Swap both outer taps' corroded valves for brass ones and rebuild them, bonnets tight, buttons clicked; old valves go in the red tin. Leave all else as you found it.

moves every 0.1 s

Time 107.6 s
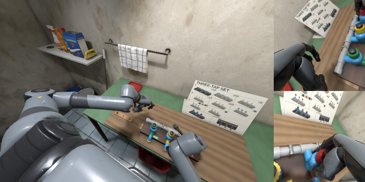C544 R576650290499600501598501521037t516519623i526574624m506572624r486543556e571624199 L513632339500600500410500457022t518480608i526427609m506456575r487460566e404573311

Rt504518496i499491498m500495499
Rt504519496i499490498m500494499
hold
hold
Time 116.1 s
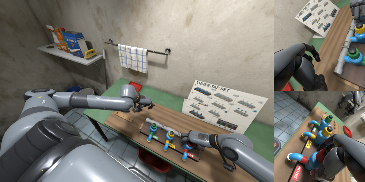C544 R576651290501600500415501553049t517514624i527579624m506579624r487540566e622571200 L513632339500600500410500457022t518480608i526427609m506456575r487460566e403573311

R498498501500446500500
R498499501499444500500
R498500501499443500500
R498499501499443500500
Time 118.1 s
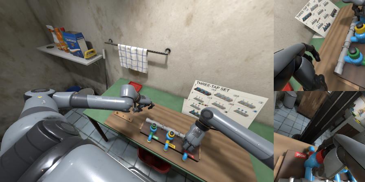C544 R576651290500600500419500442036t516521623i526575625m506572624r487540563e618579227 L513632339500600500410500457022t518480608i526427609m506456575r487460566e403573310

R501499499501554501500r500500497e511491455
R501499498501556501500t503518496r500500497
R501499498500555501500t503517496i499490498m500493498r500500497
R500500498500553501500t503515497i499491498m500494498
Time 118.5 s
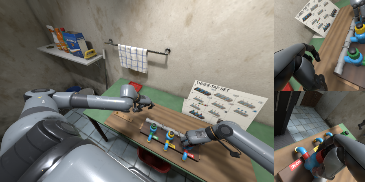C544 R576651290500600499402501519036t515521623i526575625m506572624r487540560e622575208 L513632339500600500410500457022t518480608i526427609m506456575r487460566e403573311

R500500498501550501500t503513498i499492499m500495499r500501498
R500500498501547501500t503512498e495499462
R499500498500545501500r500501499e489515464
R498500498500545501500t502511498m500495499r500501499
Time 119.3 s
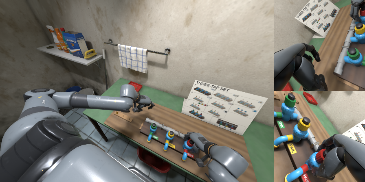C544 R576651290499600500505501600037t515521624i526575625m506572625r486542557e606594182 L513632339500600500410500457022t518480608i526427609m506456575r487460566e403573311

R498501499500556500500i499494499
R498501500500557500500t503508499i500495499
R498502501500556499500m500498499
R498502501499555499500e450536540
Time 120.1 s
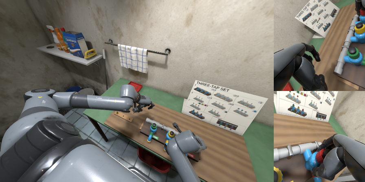C544 R576651290500600500599500516036t516521623i526575625m506572624r486543557e570625200 L513632339500600500410500457022t518480608i526427609m506456575r487460566e404573311

Rt503517497i499490499m500494499
Ri499491498
R500501501t503513498i499493499m500496499
R500501501500499500500t501505499i500497499m500499499
R500501501500497500500t500499500i500501500m500501500
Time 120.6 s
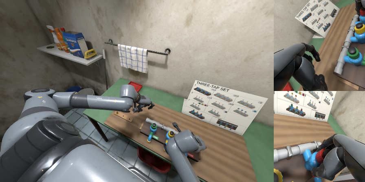C544 R576651290500600500599500516037t516520623i526575625m506572624r486543557e570625201 L513632339500600500410500457022t518480608i526427609m506456575r487460566e403573311

R500501501500493500500t500499500i500501500m500501500
R500501500499488500500t500499500i500502500m500502500
R500501500499476500500t500498500i500503500m500503500e524489481
R500500500500464500500t500496500i500505500m500505500
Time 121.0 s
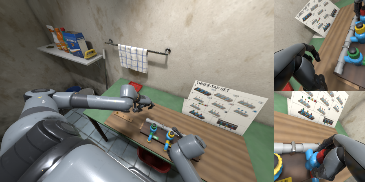C544 R576651290500600499593500536041t516518623i526577625m506574624r486543557e575622196 L513632339500600500410500457022t518480608i526427609m506456575r487460566e403573311

R501499499501454500500i500503500
R501499499501447500500i500501500r500499504e549462466
R500499500500444500500t501499500m500501500r500499505
R500498501500444500500r500499505
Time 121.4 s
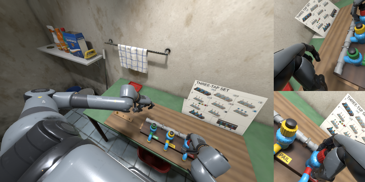C544 R576651290500600499534501594048t516515623i527580625m506578624r487541561e595608183 L513632339500600500410500457022t518480608i526427609m506456575r487460566e403573311

R500498501501444500500r500499505e552439496
R500498501501445501500r500499505
R502498501501449501500
R503498502501454501500r500500502
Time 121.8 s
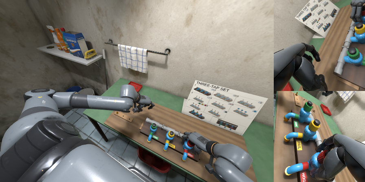C544 R576652290501600500457501590048t517515623i527580625m506579624r487540566e615582186 L513632339500600500410500457022t518480608i526427609m506456575r487460566e403573311

R503498502500456500500r500500501e522462533
R502498502500456500500
R500499501500455500500
R498499501500451500500
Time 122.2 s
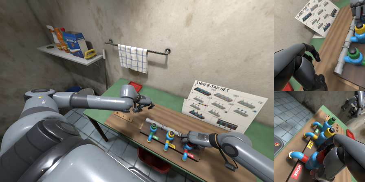C544 R577652290501600500411501545048t517515623i527580625m506579624r487540566e622572200 L513632339500600500410500457022t518480608i526427609m506456575r487460566e403573311

R498499502499446500500
R498498502499444500500
R498499501499444500500
R498499500499444499500
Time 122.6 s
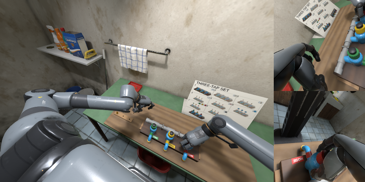C544 R576651290500600501406500465048t517515623i527580625m506579624r487540566e620577218 L513632339500600500410500457022t518480608i526427609m506456575r487460566e403573311

R498499500499444499500
R498500500499447499500
R499500500499452499500e489499535
R499499500499469499500
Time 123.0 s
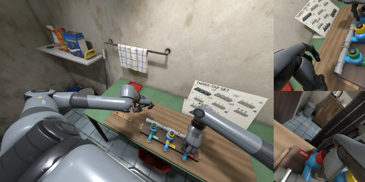C544 R576651290499600500453500412048t517515623i527580625m506579624r487540566e616579235 L513632339500600500410500457022t518480608i526427609m506456575r487460566e403573311

hold
R500500500500498499500
R501500500
Rt500502500i500498500m500498500
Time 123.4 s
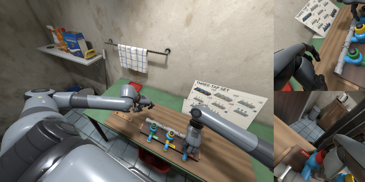C544 R576651290500600500457500410048t517515623i527579625m506579624r487540566e615579237 L513632339500600500410500457022t518480608i526427609m506456575r487460566e403573311

R500500500500501500500t500505500i500495500m500496500
R500500500500502500500m500496500
R500500500500504500500t500504500i500495500m500496500
R500500500500506500500t500499500i500495500m500496500
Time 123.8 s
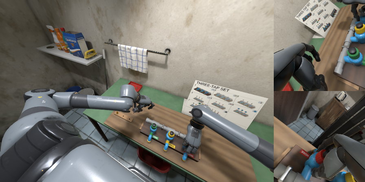C544 R576651290500600500453500412040t516518624i526575625m506574624r487540566e615579236 L513632339500600500410500457022t518480608i526427609m506456575r487460566e403573311

R500500500500512500500t501505500i500497500m500498500
R500500500500519500500t501513498i500494499m500496499r500500497
R500499501500530501500t502521496i499491498m500493498
R501499500500540501500t501514497i500493498m500496498r500500497
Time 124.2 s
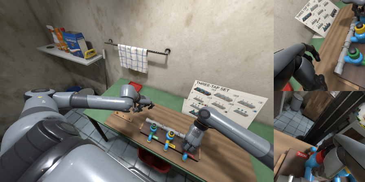C544 R576651290500600500425500434036t516520623i526575625m506572624r487540564e617579231 L513632339500600500410500457022t518480608i526427609m506456575r487460566e403573311

R501499500500546501500t502514497i499491498m500494498r500500497
R500499500501548501500t502514497i499490498r500500497e510493461
R500499499501549500500t502516497i499489498m500492498r500500497
R501499499500549501500t502519496i499488498m500492498r500500497
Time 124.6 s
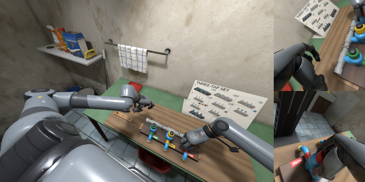C544 R576651290501600500400501491036t516520623i526574625m506572624r487540561e621577215 L513632339500600500410500457022t518480608i526427609m506456575r487460566e403573311

R501499500500549501500t503520496m500492498
R501499499501548500500r500501497
R501499499501547500500
R500500499501545501500e493504465
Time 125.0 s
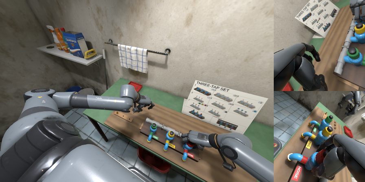C544 R576651290500600499425501566036t516521623i526575625m506572624r487541557e622572199 L513632339500600500410500457022t518480608i526427609m506456575r487460566e403573311

R500499499501543501500r500501499
R499499498501543501500e480531466
R498500499501545500500
R499500499501547500500
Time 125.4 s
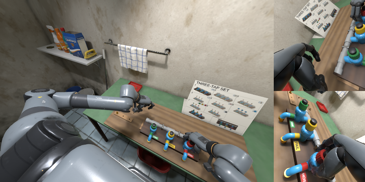C544 R576651290499600499481500598036t516521623i526575625m506572624r486542556e613584185 L513632339500600500410500457022t518480608i526427609m506456575r487460566e403573311

R499500499500549499500
R499501499500550499500
R499501499500548499500e454549506
R499501499500545499500
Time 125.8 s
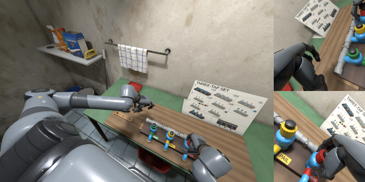C544 R576651290499600500550500586036t516521623i526575625m506572624r486542556e595607182 L513632339500600500410500457022t518480608i526427609m506456575r487460566e404573311

R499501499500541499500
R499501499499536500500
R500501499499533500500e471522524
R500501499499530499500
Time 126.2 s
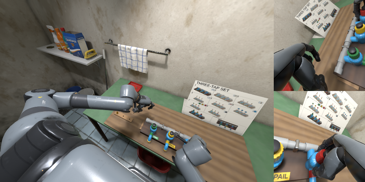C544 R576651290499600501587500549035t514521623i526574625m506572624r486542556e580619190 L513632339500600500410500457022t518480608i526427609m506456575r487460566e404573311

R499501500499528499500
R499501500499528500500t507519496r500501500
R500500500500497500500
hold
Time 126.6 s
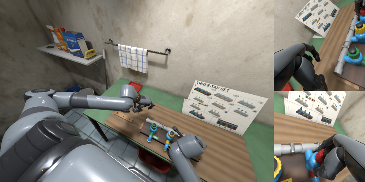C544 R576651289500600500593500536035t515521623i526574625m506571624r486543556e573623196 L513632339500600500410500457022t518480608i526427609m506456575r487460566e404573311

R500500500
hold
hold
R499500501500499500500t504516497i499490498m500494498 L489500506500497500500
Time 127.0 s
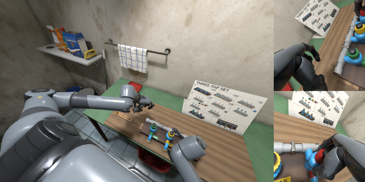C544 R576651290500600500593500538035t516521623i526574625m506571624r486543556e574623195 L513632339500600500410500457022t518480608i526427609m506456575r487460566e403573311

Rt502506499i500496499m500498499 L477500512500494500500
Rt500499500i500501500m500501500 L465501517500491500500
R499499501t500499500i500501500 L458501522500489500500
R499489501500497500500t500498500i500502500m500502500e506498503 L455500524500488500500
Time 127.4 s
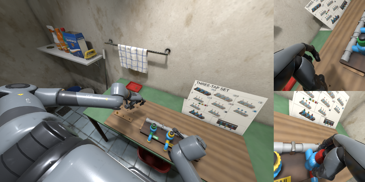C544 R576651290500600501592500538038t515519624i526576625m506572624r486543556e574622194 L500632346500600500416500446022t518480608i526427609m506456575r487460566e396562305

R499477501500494500500t501498500i500502500m500502500 L454500524500487500500
R500463500499491499500t501495500i500505500m500505500r500499501 L453500524500487500500
R498456501499489499500t501490500i501509500m500510500r500499505 L453500524500487500500
R487462507500487500500t501486500i501513500m500515500r500497507 L456500524500488500500
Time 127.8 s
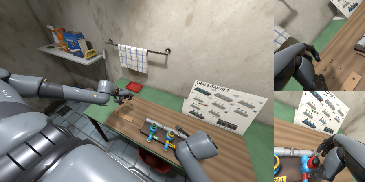C544 R575634291500600500586500551053t516512624i527583625m506581624r487542559e578622198 L477631358500600500429500429022t518480608i526427609m506456575r487460566e394541300

R473474515500486500500t500484500i501516500m500517500r500498507e504501527 L460501522500489500500e518452502
R463487521499487500500t500486500i501513500m500515500r500499505e499502532 L468501516499491500500
R458496524499488500500i501507500r500500503e493503533 L477500512500493500500
R455500524500488500500r500500502e490503531 L487501506
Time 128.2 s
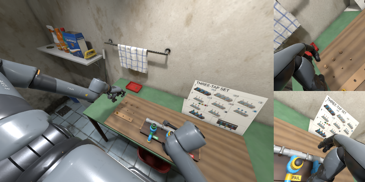C544 R559630299500600499574500567085t516496624i528598625m506598625r487540566e578622210 L464632365500600500438500421022t518480608i526427609m506456575r487460566e398527299

R455500523500488500500e488502530
R456500523500488501500e487500530
R456501524500488501500
R457503523500488501500
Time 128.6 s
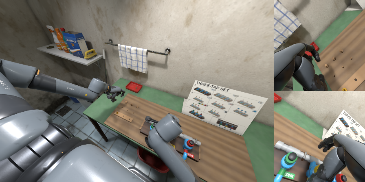C544 R539630310501600499561500579086t516496624i528598625m506598624r487540566e572623224 L464632365500600500438500421022t518480608i526427609m506456575r487460566e398527299

R460504521501489501500
R469504516501492500500
R479504511501494500500
R490503505500497501500
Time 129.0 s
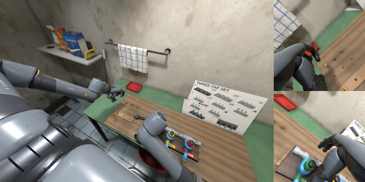C544 R528632316501600500551500586086t516496624i528598625m506598624r487540567e567622231 L464632365500600500438500421022t518480608i526427609m506456575r487460566e399527299

hold
hold
hold
R501503499500506500500t500502500i500498500m500497500
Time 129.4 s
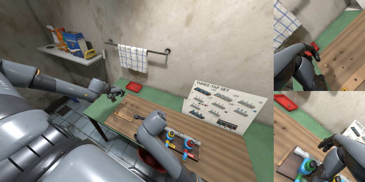C544 R527632316500600500552500585086t516496624i528598625m506598624r487540567e566622232 L464632365500600500438500421022t518480608i526427609m506456575r487460566e398527299

R501507499500513500500t500508500i499493500m500491500
R500509499500516500500t500511500i499489500m500488500e489501503
R501509499500517500500t500511500i499490500m500488500
R501511500500516500500t500511500i499490500m500488500
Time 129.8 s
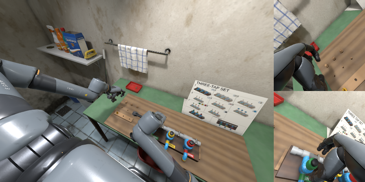C544 R528636316500600500571500570062t517507624i527586625m506585625r487540567e562622232 L464632365500600500438500421022t518480608i526427609m506456575r487460566e399527299

R501515499500514500500t500510500i499490500m500488500
R501523499500508500500t500510500i499490500m500488500
R501530500t500509500i499490500m500495500
R500529500t500507500i499494500m500496500
